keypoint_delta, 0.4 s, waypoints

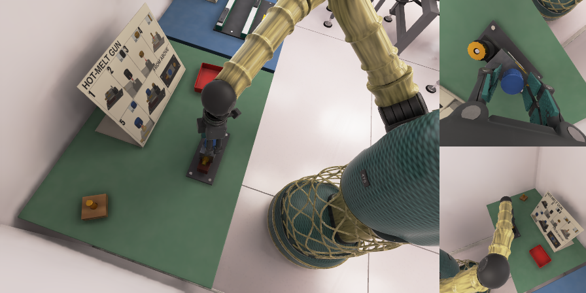R 53 705 379, 0 100 0, 21 0 -98, 53. Camera 825, 10 88 46, 99 -12 0

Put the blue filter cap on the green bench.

R500500500559499486439499513
